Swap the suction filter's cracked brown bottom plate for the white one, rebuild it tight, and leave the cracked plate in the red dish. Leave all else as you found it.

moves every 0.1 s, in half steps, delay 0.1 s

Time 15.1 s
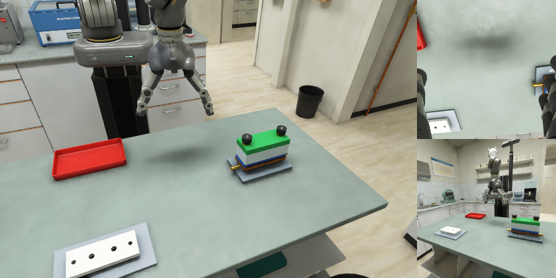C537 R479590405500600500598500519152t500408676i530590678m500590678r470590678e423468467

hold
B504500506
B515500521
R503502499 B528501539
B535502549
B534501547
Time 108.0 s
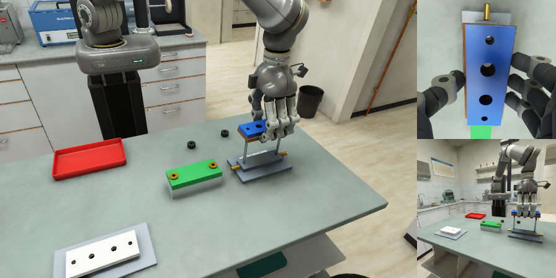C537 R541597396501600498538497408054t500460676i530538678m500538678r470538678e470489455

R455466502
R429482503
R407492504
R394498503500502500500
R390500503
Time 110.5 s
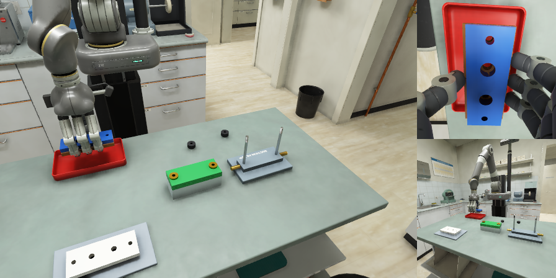C537 R414616400502600498536497407054t500460676i530538678m500538678r470538678e416463455

R488502500
hold
hold
hold
hold
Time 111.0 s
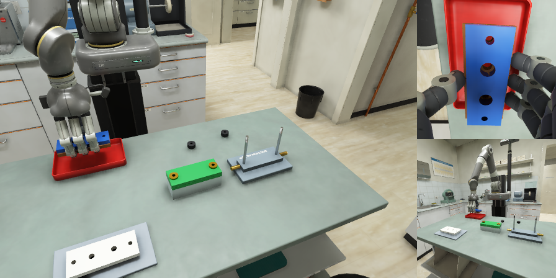C537 R412616400501600498536497407054t500460676i530538678m500538678r470538678e415464454

hold
R500500500
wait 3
R501510503
R501522503
R502536501
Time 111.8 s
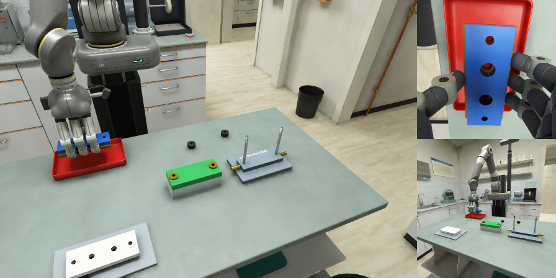C537 R412618400501600498536497407054t500460676i530538678m500538678r470538678e416464454

R503542502
R502538504500498500500
R502528504
R501518503
R500512500t500509498i500496499m500495499r500495499
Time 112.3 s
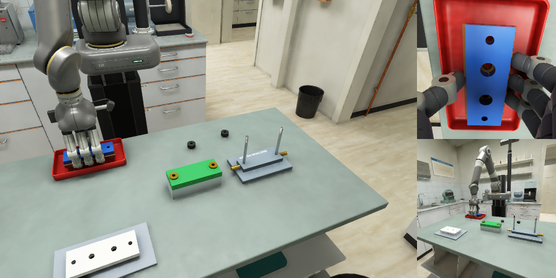C537 R413628401501600498537498407054t500460676i530538678m500538678r470538678e416469445

Rt500503500i500499500m500498500r500498500
Rt500499500i500501500m500501500r500501500
Rt500498500i500502500m500502500r500502500
Rt500497500i500503500m500504500r500504500
Ri500503500
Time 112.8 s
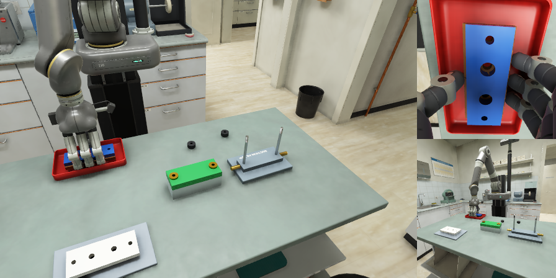C537 R413629401501600498537497407057t500459676i530540678m500539678r470539678e416470443

Rt500497500
Rm500503500r500503500
Rt500496500i500502500r500503500
Rm500503500
Rt500495500r500504500
Ri500503500m500504500
Rt500494500
R500500500r500504500
R500498500t500493500i500503500m500504500r500504500
Rt500493500r500504500
Rr500504500
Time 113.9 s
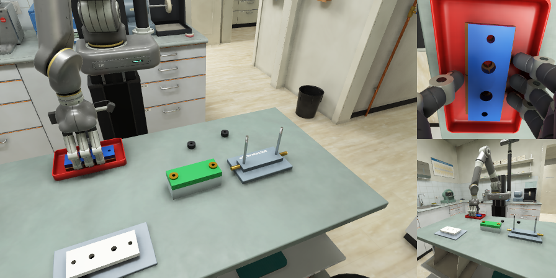C537 R413629401501600497537497407061t500457675i530542678m500542678r470541678e416470444

Rt500493500
hold
R500500500t500493501r500504501
R500488500
R501474498t500493501m500504501
R506462490i500499500m500501500r500502500
R512456475t500494500i500504500m500504500r500504499
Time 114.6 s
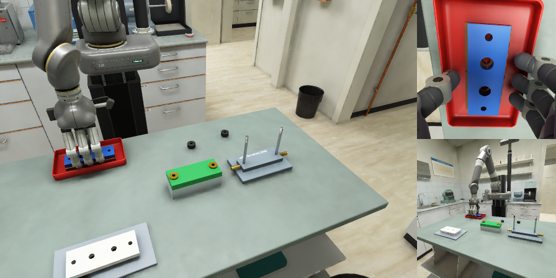C537 R413625400501600498537497407070t500452676i530544678m500545678r470545679e416468446

R524466451t500498500m500503500r500503500
R533480431t500499500m500502500r500502500
R540488415t500501500
R545490406
R545492406
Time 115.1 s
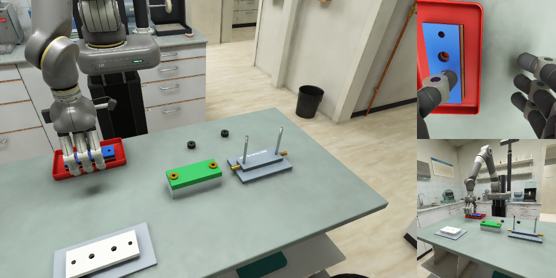C537 R422617383501600498537498407075t500449676i530547678m500547678r470548678e420469446

R546492404t500501500
R546492404
R546490404
R546490404
R546492404
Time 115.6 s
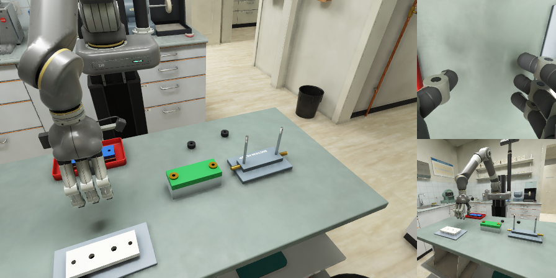C537 R434615356501600499537498407074t500450676i530547678m500547678r470548678e427480433

R546492404e528556456
R545492406
R539492416
R534494430
R526494448
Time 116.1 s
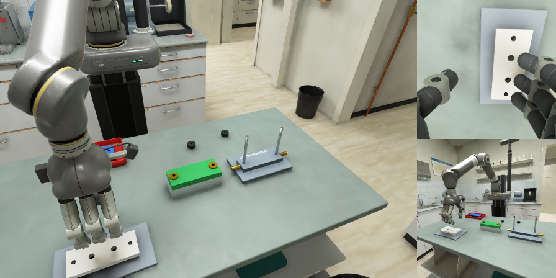C537 R446613332501600499537499407074t500450676i530547678m500547678r470548678e434497421

R517496463
R510496476
R506498485498498499500
hold
hold
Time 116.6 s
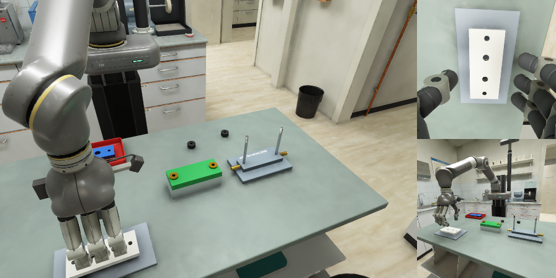C537 R450612324501600498538498407074t500450676i530547678m500547678r470548678e435506416

hold
R493512496
R487526495
R487546495
R490558494
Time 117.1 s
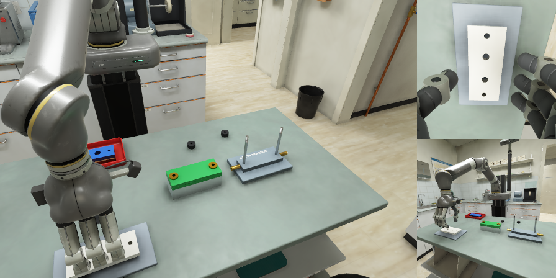C537 R448616323501600498538497407074t500450676i530547678m500547678r470548678e434507414

R495554497
R498538499t500504500i500496501m500496500r500496500
R499524502t500512500i500489501m500489500r500488500
R499516502t500508499i500496500m500496499r500496499
R500510500t500502500i500498500m500498500r500498500
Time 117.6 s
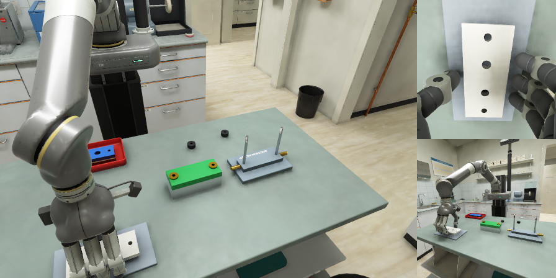C537 R447627322501600498538497407063t500455676i530542679m500542678r470542678e434514411

Rt500505500i500495500m500496500r500496500
Rt500513498i500492499m500492499r500492499
Rt500526493i500485497m500486497r500485497
Rt500529491i500484496m500485496r500484496
R500498500t500522494i500488498m500488498r500488498
Rt500517496i500490498m500490498r500490498
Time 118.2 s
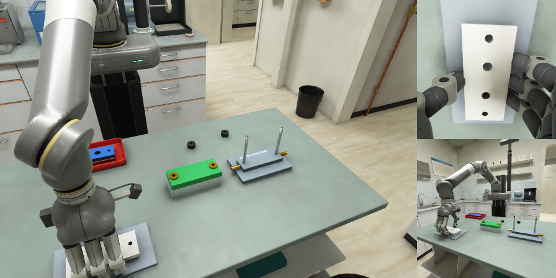C537 R447628322501600498538497407053t500461675i530537678m500538677r470538678e434514411

Rt500515497m500491499r500490499
R502492501t500514497i500491499r500491499
R503480502t500514497m500492499
R512468511t500514497i500492499r500492499
R526462522t500513498
R546460536m500493499
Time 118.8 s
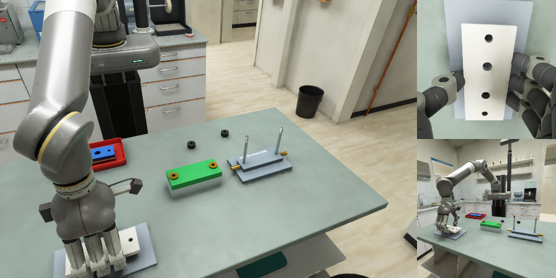C537 R449625323501600498538497407054t500461676i530538678m500538678r470538678e435511413

R565462552t500512498r500493499
R576462560i500493499
R579460562t500512498m500494499
R579460562t500511498i500494499r500494499
R579460562
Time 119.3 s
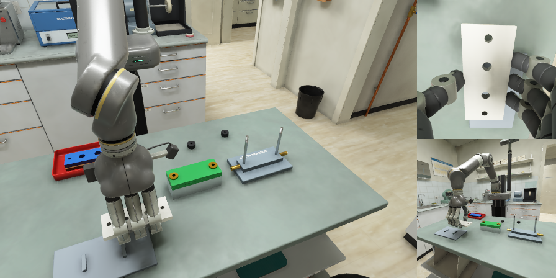C537 R466614337501600497537497407054t500460676i530537678m500538678r470538678e443498423

R579462562
R579462562
R579460562
R578460564500500500500m500495499
R578462564
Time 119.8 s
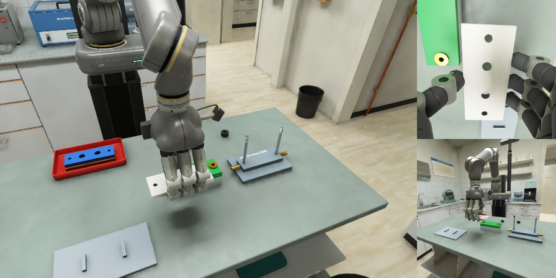C537 R488603354501600497538497407054t500460676i530537678m500538678r470538678e451489436

R579464562
R582468562
R583476564e534496541
R585482565
R585490568
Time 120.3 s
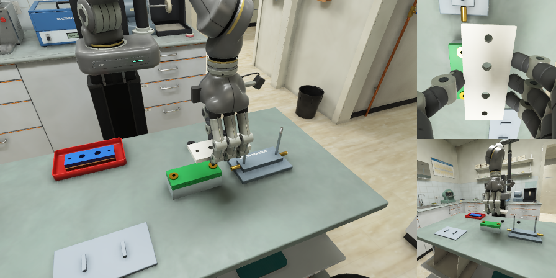C537 R511594372501600497537497407054t500460676i530537678m500538678r470538678e459484449

R584498567
R584500567
R578500561
R565502552
R546508536
